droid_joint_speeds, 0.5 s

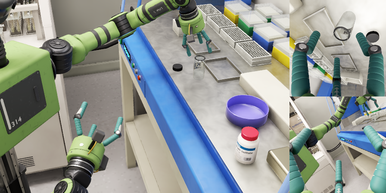R joints 34 27 -35 113 -45 54 -66, 361 50 159, -27 92 28, 96 27 5, 102. L joints 77 82 -43 85 -111 109 -49, 420 593 127, 23 25 -94, -64 -69 -34, 76. Torso joints 877. Camera 848 -537 742, -42 71 -57, 86 50 -1

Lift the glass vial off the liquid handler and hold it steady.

[0.00, 0.00, 0.00, 0.00, 0.00, 0.00, 0.00, 0.00, -0.24, 0.12, -0.09, 0.05, 0.16, -0.29, 0.07, 0.32, 0.000]
